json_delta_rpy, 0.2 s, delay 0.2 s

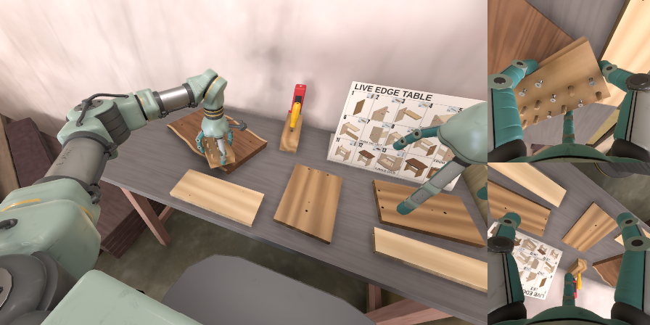R 431 -191 1162, 16 1 -99, 0 100 0, 142, tips 0 -82 147, 71 41 147, -71 41 147. L 566 310 949, -1 0 -100, -73 -68 0, 97, tips 0 54 147, 50 -29 147, -50 -29 147. Base. Head 21 45. Camera 103 31 1431, 65 26 -71, 36 -93 0

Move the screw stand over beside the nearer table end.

{"right": {"position": {"x": 6.8, "y": -35.5, "z": -0.2}, "rotation": {"roll": 0.1, "pitch": -1.5, "yaw": -0.4}}, "left": {"position": {"x": 7.2, "y": -38.3, "z": -1.0}, "rotation": {"roll": 0.1, "pitch": -0.2, "yaw": -8.7}, "grip": 0.58, "thumb": {"thumb_x": 0.0, "thumb_y": 1.0, "thumb_z": 0.0}, "index": {"index_x": 0.0, "index_y": -1.1, "index_z": 0.0}, "middle": {"middle_x": 0.3, "middle_y": -1.7, "middle_z": 0.0}}}
